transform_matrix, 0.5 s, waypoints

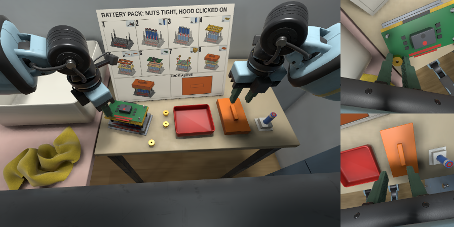R 461 -227 925, 1 0 -100, 1 -100 0, 36. L 462 180 893, 0 0 -100, -76 -65 -1, 18. Base. Head -3 58. Camera 183 -4 1297, 53 -3 -84, -5 -100 0
right matrix: 1.000 0.013 0.013 0.461 0.013 -1.000 -0.004 -0.227 0.013 0.004 -1.000 0.925; gripper: 0.036
left matrix: 0.651 -0.759 0.005 0.462 -0.759 -0.651 0.003 0.180 0.001 -0.005 -1.000 0.893; gripper: 0.018
base: 0.000 0.000 0.000
head: -0.050 1.006

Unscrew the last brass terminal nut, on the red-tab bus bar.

right matrix: 1.000 0.013 0.013 0.461 0.013 -1.000 -0.004 -0.226 0.013 0.004 -1.000 0.926
left matrix: 0.961 0.277 0.009 0.462 0.277 -0.961 0.003 0.181 0.009 0.000 -1.000 0.893; gripper: 0.012
head: -0.050 1.004
